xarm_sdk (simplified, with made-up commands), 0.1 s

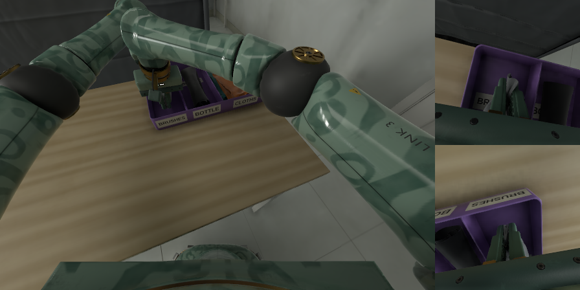R 592 167 68, 15 14 -98, -36 93 8, 6. L 801 242 69, 44 11 -89, 36 -93 6, 7. Base. Head 0 57. Camera 221 0 401, 54 0 -84, 0 -100 0
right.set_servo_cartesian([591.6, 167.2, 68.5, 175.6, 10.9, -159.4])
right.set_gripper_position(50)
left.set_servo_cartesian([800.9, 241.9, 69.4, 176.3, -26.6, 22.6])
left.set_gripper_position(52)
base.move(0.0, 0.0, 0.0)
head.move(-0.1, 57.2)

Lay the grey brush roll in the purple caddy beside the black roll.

right.set_servo_cartesian([591.9, 167.2, 49.6, 175.6, 11.2, -159.5])
right.set_gripper_position(22)
left.set_servo_cartesian([800.5, 240.9, 51.4, 176.3, -26.7, 22.6])
left.set_gripper_position(58)
head.move(-0.3, 57.2)
